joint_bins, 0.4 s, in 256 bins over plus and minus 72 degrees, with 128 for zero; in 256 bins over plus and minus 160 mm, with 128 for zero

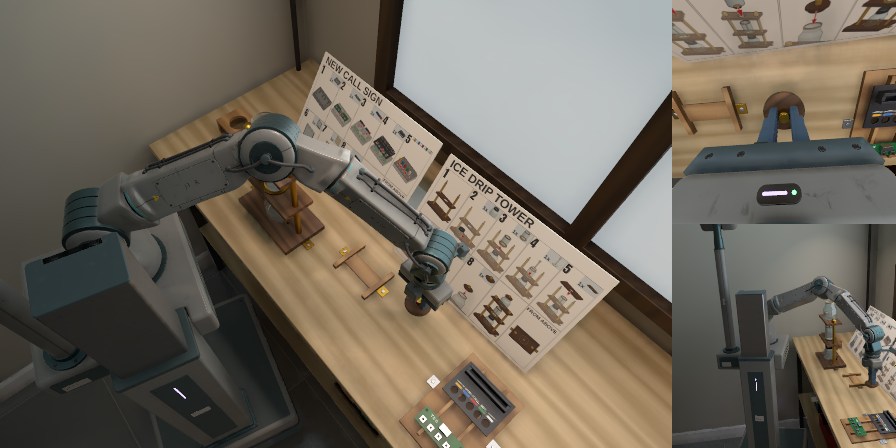R joints 103 62 -33 71 35 57 -65, -265 -554 85, 0 -1 -100, -97 -24 0, 17. Torso joints 569. Base. Camera -584 -202 1095, 49 -23 -84, -43 -90 -1

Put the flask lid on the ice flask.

113 105 123 153 122 126 132 25 128 128 128 128
